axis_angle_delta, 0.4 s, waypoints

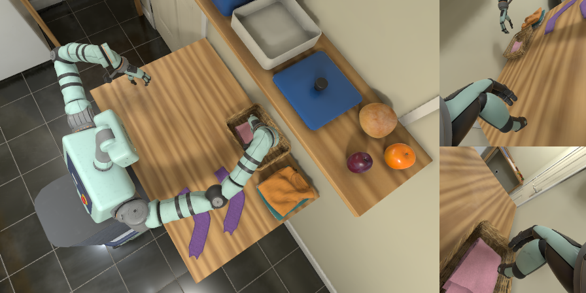R 733 -163 173, 21 0 -98, 26 96 5, 36, tips 13 15 105, 18 63 106, 4 64 105. L 425 275 161, 0 0 -100, -86 51 0, 34, tips 12 -16 104, 18 -63 105, 3 -63 105. Base. Camera 311 -405 1221, 23 22 -95, 84 -54 8

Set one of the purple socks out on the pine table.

right position: -14.2 0.9 0.7; rotation: 0.11 0.38 -0.92 21.0; gripper: 3.6; thumb: 0.0 0.0 0.0; index: 0.0 0.0 0.0; middle: 0.0 0.0 0.0
left position: 0.0 0.0 0.0; gripper: 3.4; thumb: 0.0 0.0 0.0; index: 0.0 0.1 0.0; middle: 0.0 0.0 0.0
base: 0.0 0.0 0.0
